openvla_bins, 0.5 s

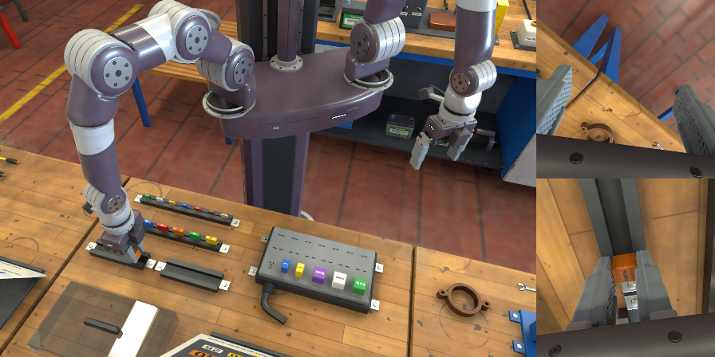R -330 183 929, -1 67 74, 29 -71 64, 22. L 400 -50 905, 0 67 75, 96 -21 19, 94. Base. Camera 855, 0 -67 -74

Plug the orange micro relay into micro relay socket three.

129 119 117 128 128 128 0 128 128 128 128 128 128 255 128 128 128
